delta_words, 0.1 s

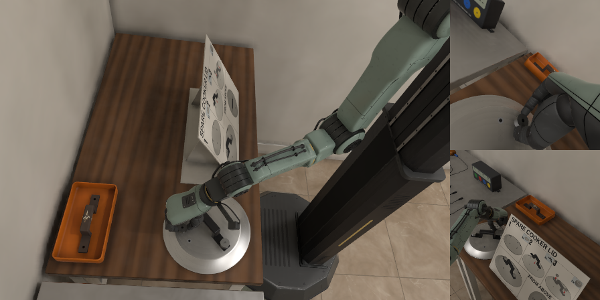R 0 958 359, 0 100 0, -98 0 -17, 10, tips 20 36 149, 21 78 150, 8 53 89, -14 49 79. Base. Camera 1862, 11 83 55, 99 -13 0

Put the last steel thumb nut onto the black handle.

R right 0 close 10t501515495i502485496m500499496r500500497 B500500500
